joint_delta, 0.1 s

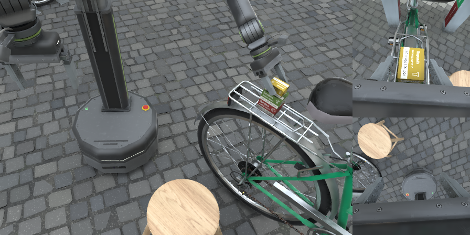R joints 71 -17 49 3 -115 31, 621 71 1093, 0 0 -100, 0 -100 0, 110. L joints -13 59 77 26 -37 53, 407 724 872, 49 49 -72, 71 -70 1, 69. Torso joints 805. Camera 1095 354 1508, -66 1 -75, 3 100 0

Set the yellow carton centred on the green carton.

R500500501500500500500 L461534559495480555500
